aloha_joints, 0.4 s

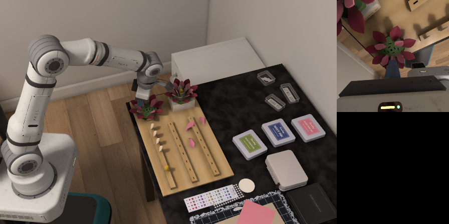R joints -35 22 105 11 64 -148, 418 301 63, -23 4 -97, -5 -100 -3, 0. Torso joints 290. Base. Camera 642 -741 1258, -7 64 -76, 100 9 -2
[-0.618, 0.377, 1.825, 0.189, 1.118, -2.575, 0.00, 0.290, 0.000, 0.000, 0.000]

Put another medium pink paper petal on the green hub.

[-0.618, 0.386, 1.834, 0.190, 1.101, -2.579, 0.03, 0.290, 0.000, 0.000, 0.000]
